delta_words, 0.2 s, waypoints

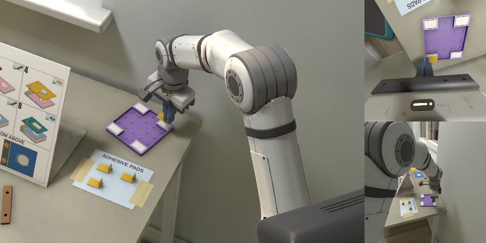R 44 1083 927, 0 100 1, -76 0 65, 0. Camera 1933, 5 76 64, 100 -7 0

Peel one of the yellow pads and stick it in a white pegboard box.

R right 6 down 7 away 14 tipaway 0 open 1
